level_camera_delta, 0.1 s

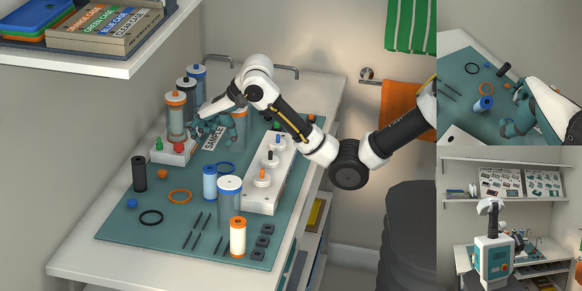R -20 920 1556, 0 100 0, -98 0 22, 39, tips 15 10 116, 15 85 117, 6 44 74, -10 41 66, -22 39 60. Base. Camera 1889, 0 51 86, 100 1 0

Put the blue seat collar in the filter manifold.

R510539541499503501501t500500500i500500500m500499500r500500500l500500500 B500500500
